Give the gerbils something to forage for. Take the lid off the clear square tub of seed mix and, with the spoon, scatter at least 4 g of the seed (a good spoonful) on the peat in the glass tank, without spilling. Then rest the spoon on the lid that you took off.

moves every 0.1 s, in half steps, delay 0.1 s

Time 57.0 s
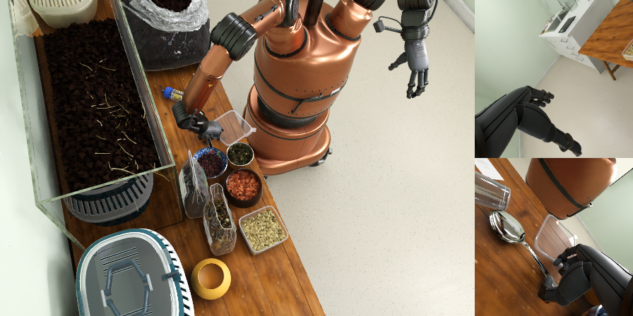C560 R493792437491600497593509537015t515521590i514560592m505536562r492534555e508678443 L621689423500600500464500593081t513510603i518411604m503411605r489410602e641629517

R500510498
R500510500i500499500
hold
hold
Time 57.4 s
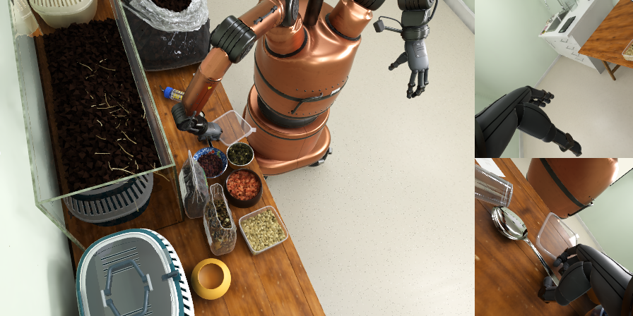C560 R493793437492600497593509537014t515521590i514557591m505536562r492534555e508679443 L621689423500600500464500593081t513510603i518411604m503411605r489410602e641629517

Ri500500501
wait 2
R500502500i500500501
R498500500
R496500498i500500501
R492500499
R490500497
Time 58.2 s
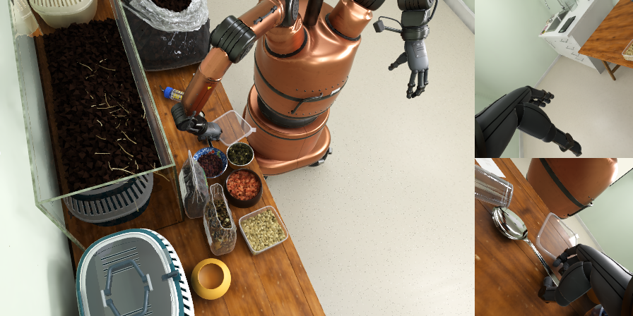C560 R493793436492600497593509537014t514521590i514558592m505536562r492534555e508679443 L621689423500600500464500593081t513510603i518411604m503411605r489410602e641629517

R490500497
R492502497
R494504498
R494504498
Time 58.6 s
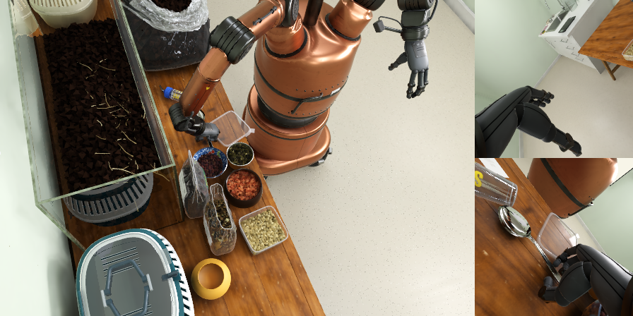C560 R491793436492600497593509537014t514521590i514558592m505536562r492534555e507680443 L621689423500600500464500593081t513510603i518411604m503411605r489410602e641629517

R494506498
hold
R496506498
Ri500497499
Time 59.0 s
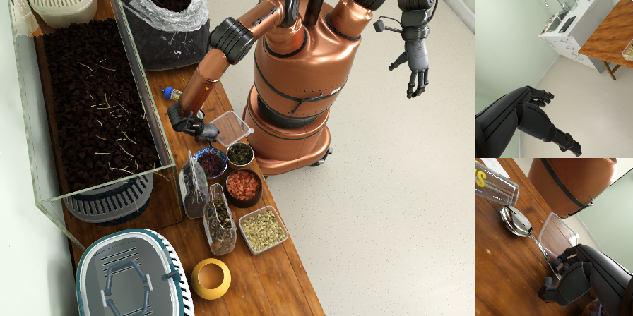C560 R490793436492600497593508537014t514521590i514559592m505536562r492534555e507681443 L621689423500600500464500593081t513510603i518411604m503411605r489410602e641629517

hold
Ri500496499
hold
hold
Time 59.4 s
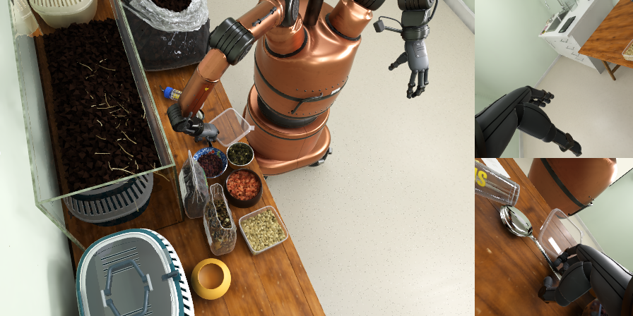C560 R490793435492600497593508537014t514521590i514558591m505536562r492534555e506681442 L621689423500600500464500593081t513510603i518411604m503411605r489410602e641629517

hold
hold
Rt500504500i500495501
Ri500496501
Rt500504500i500496501
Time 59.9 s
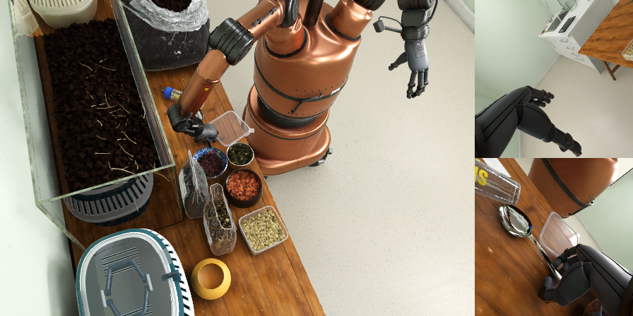C560 R490794435492600497593509537011t515522590i515554591m505536562r492534555e507681442 L621689423500600500464500593081t513510603i518411604m503411605r489410602e641629517

R500500500t500503500i500496500
Rt500503500i500496500
Ri501495500
Rt500497500i501496500
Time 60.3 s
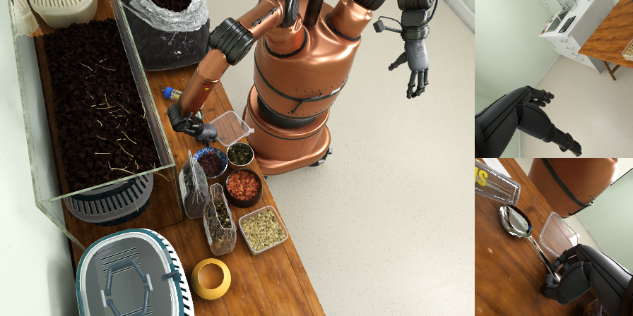C560 R490794435492600497593509537004t515526590i515550591m505536562r492534555e507681442 L621689423500600500464500593081t513510603i518411604m503411605r489410602e641629517

Ri501496500
Ri500496500
R500502500i500496500
Rt500501500i499500500
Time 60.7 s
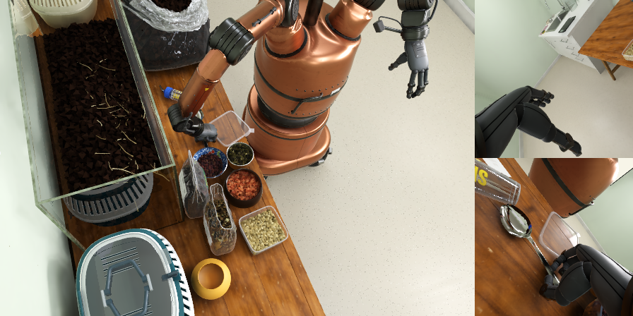C560 R490794435491600497593509537005t515523590i516545591m505536562r492534555e507681442 L621689423500600500464500593081t513510603i518411604m503411605r489410602e641629517

Rt500504499i500498499m500500499r500500499
Rt501507498i501497498m500500497r500500497
Ri501496498
Rt501505498i501495498m500500497
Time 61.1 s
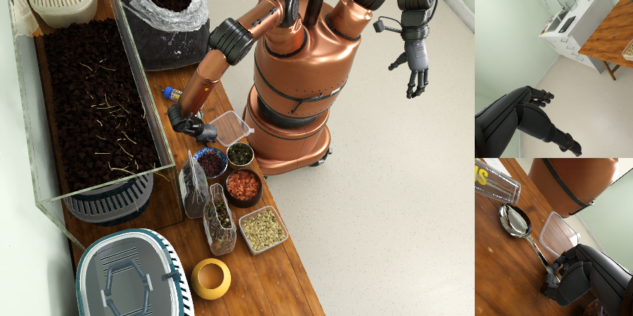C560 R490794435491600497593509537000t515528589i516543590m505536560r492534553e507681442 L621689423500600500464500593081t513510603i518411604m503411605r489410602e641629517

R500500500t500504499i500496499m500500497r500500498
R500502500r500500498
Rt500504499i501496498m500500497r500500498
R500502500t500505499i501496498r500500498
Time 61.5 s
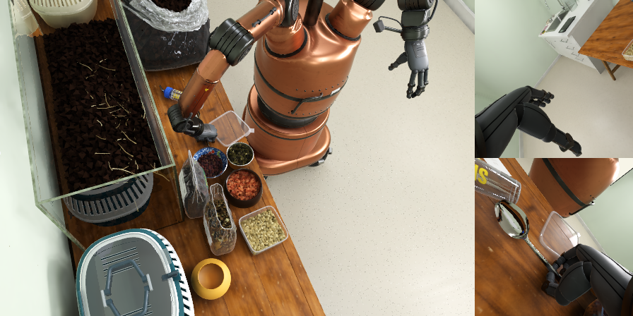C560 R490794435491600497593509537000t515529589i516541590m505536556r492534551e507681442 L621689423500600500464500593081t513510603i518411604m503411605r489410602e641629517

Rm500500498r500500498
Ri500496498m500500498r500501498
Rm500501498r500501498
R500504500
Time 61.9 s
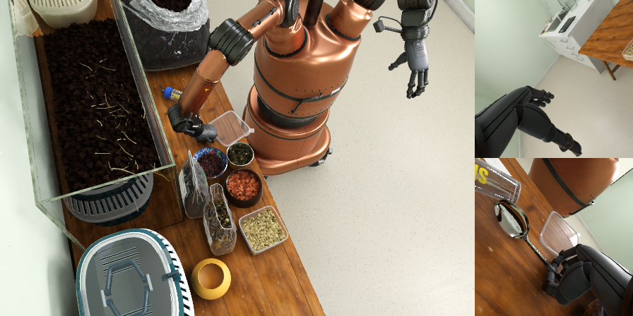C560 R490794435491600497593509537000t515530589i517541590m505537554r492535548e507681442 L621689423500600500464500593081t513510603i518411604m503411605r489410602e641629517

hold
Rm500501499r500501499
hold
hold
R500500500
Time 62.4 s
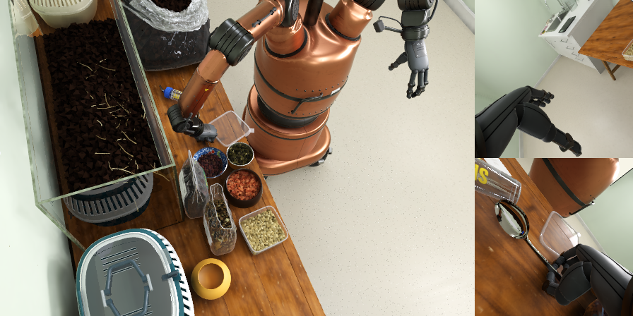C560 R490794435491600497593509537000t514530589i517541590m505538552r492536547e507681442 L621689423500600500464500593081t513510603i518411604m503411605r489410602e641629517

R500496500
R500490500
R500484502t501505499i501495498
R502480502
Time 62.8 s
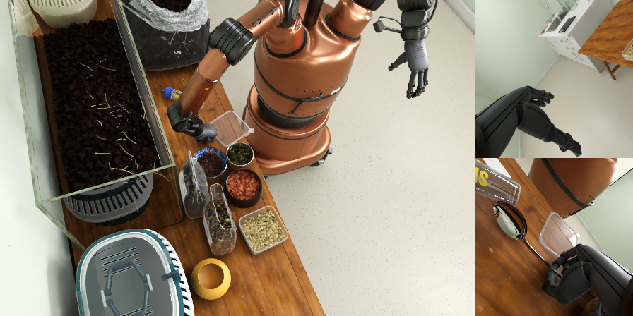C560 R490792435491600497593509537000t514530590i516541590m505538552r492536547e507680443 L621689423500600500464500593081t513510603i518411604m503411605r489410602e641629517

R502478500
R500474500
R498470500
R500474502
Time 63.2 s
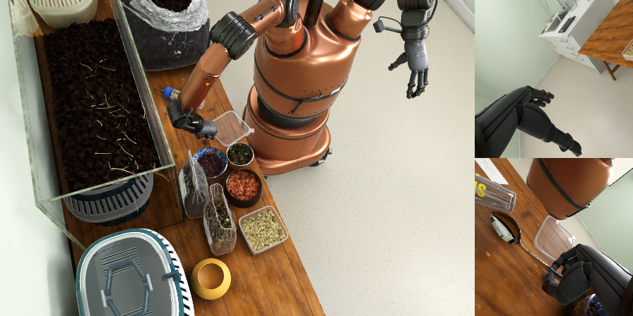C560 R490787435491600497593509537000t515530590i516541591m505538552r492536547e508675444 L621689423500600500464500593081t513510603i518411604m503411605r489410602e641629517

R500482500
R500490500
R500496500
hold
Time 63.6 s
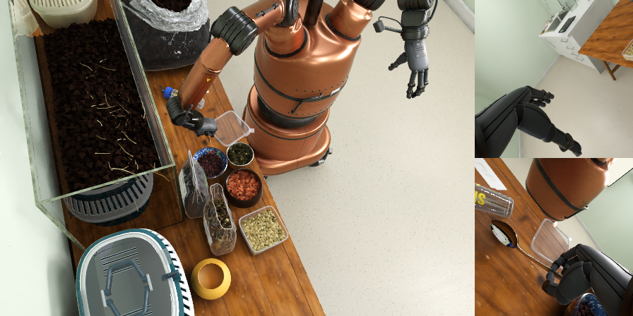C560 R490785435491600497593509537000t515530590i516541591m505538552r492536547e509673445 L621689423500600500464500593081t513510603i518411604m503411605r489410602e641629517

hold
Rt502510495i502492494m500500501r500500501
Rt503515492i503488490
R500496500i503487490
R500490500t502515492i503487490
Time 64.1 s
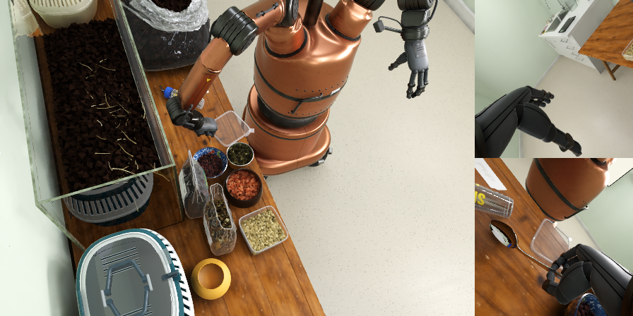C560 R490785435491600497593509537000t515531590i516540591m505538553r492536548e509673445 L621689423500600500464500593081t513510603i518411604m503411605r489410602e641629517

R500482502r500500499
R500474502
R500466500
R500460500
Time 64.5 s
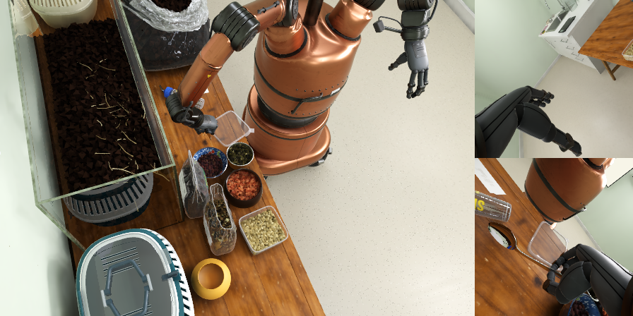C560 R490779435491600497593509537000t514531590i516540591m505538553r492536547e510669446 L621689423500600500464500593081t513510603i518411604m503411605r489410602e641629517

R500462502
R500468502
R500480500
hold
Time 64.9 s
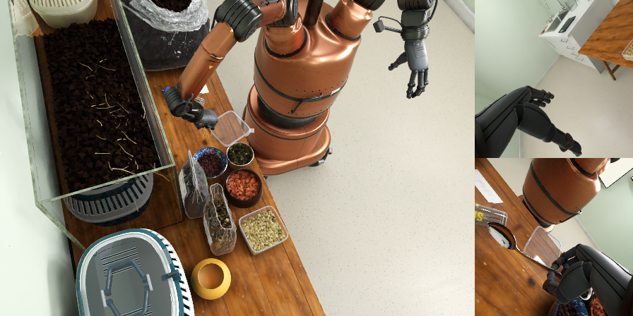C560 R490773435491600497592509537000t514531590i516540591m505538553r492536547e511664448 L621689423500600500464500593081t513510603i518411604m503411605r489410602e641629517

hold
hold
hold
R517490491494496498500
R536480477486492499500
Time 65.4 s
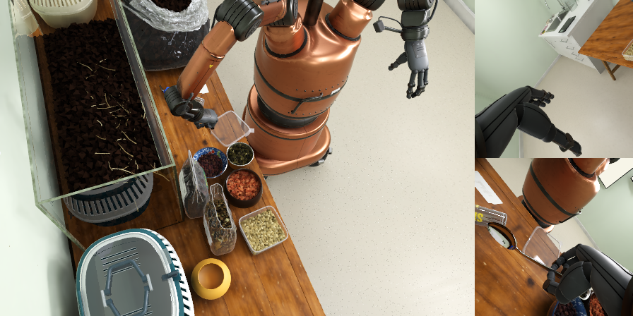C560 R491772434492600495592509538000t514531590i516540591m505538553r492536547e511664449 L621689422500600500464500593081t513510603i518411604m503411605r489410602e641629517

R557468461476488498500
R570460452470486498500
R578456447468484497500
R578456449468482497500
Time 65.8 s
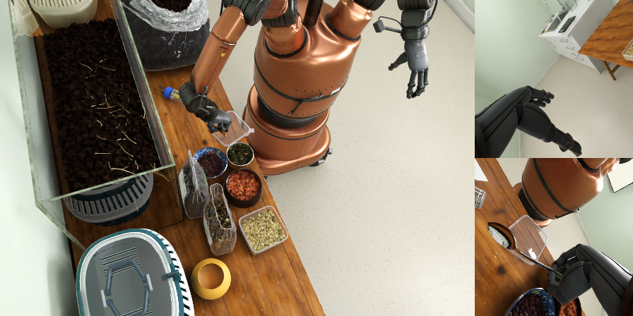C560 R505764424495596474588517544000t514531590i516540591m505538553r492536547e516653455 L621689423500600500464500593081t513510603i518411604m503411605r489410602e641629517

R576458448468482497500
R576460446468482499500
R575464440468484497500
R573468438466484497500
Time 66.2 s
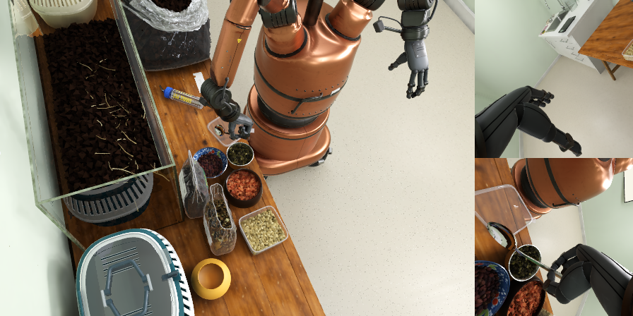C560 R521756411501587452582527550000t514531590i516540591m505538553r492536547e520646460 L621689423500600500464500593081t513510603i518411604m503411605r489410602e641629517

R573474434466482497500
R571480432468482499500
R570484426468482499500
R568488424468482497500e500516480
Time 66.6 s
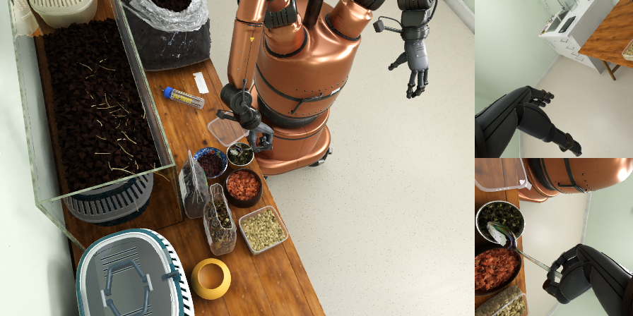C560 R537751395510573432576539553000t514531590i516540591m505538553r492536547e523646459 L621689423500600500464500593081t513510603i518411604m503411605r489410602e641629517

R564492423468484497500
R562496421468484499500t504514492m500500499
R563500417468484499500
R563500417468484497500
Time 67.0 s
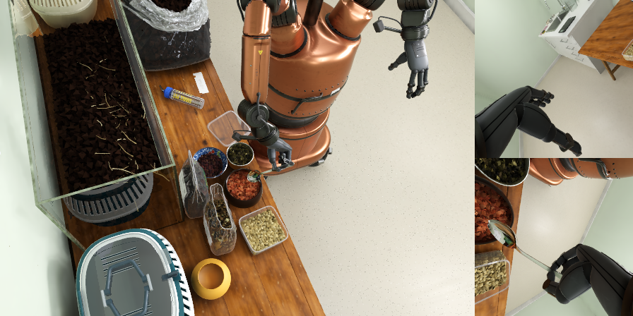C560 R552749377520555419570550551000t515531590i516540591m505538552r492536547e524652452 L621689423500600500464500593081t513510603i518411604m503411605r489410602e641629517

R561502417468484497500
R558502421470484498500
R549500436476486500500
R536500453482490499500
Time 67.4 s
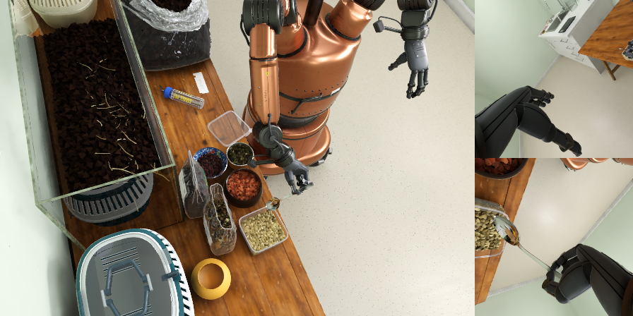C560 R564749361531537412565559547000t515531590i516540591m505538552r492536547e526662444 L621689422500600500464500593081t513510603i518411604m503411605r489410602e641629517

R518500474490496499500
hold
R498498500498500500500
hold
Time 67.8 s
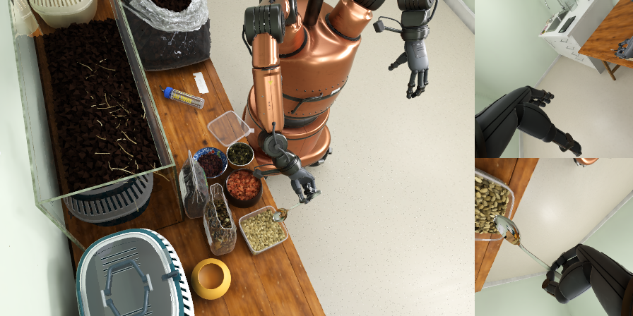C560 R566749357533532411565561546000t516531590i516540591m505538552r492536547e526665442 L621689423500600500464500593081t513510603i518411604m503411605r489410602e641629517

hold
R498512502494498500500
R496526502490496501500
R490536499488496501500
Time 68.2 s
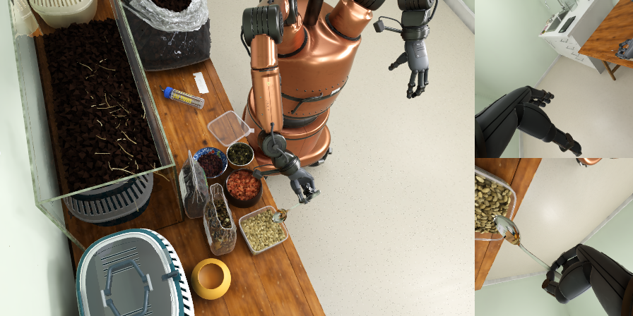C560 R566752357534529410564563544000t516531590i516540591m505538552r492536547e524667441 L621689423500600500464500593081t513510603i518411604m503411605r489410602e641629517

R488540497486496501500
R486538495
R483534493496498500500
R485530493
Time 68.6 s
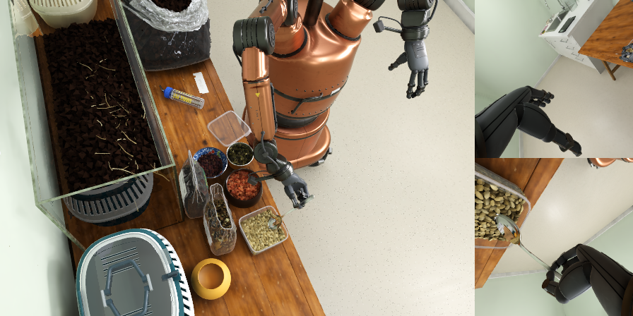C560 R563760356535523409563566541000t515531590i517540591m505538552r492536547e520674439 L621689423500600500464500593081t513510603i518411604m503411605r489410602e641629517

R483530493
R483530493
R485528493500500502500
R492528495497500508500
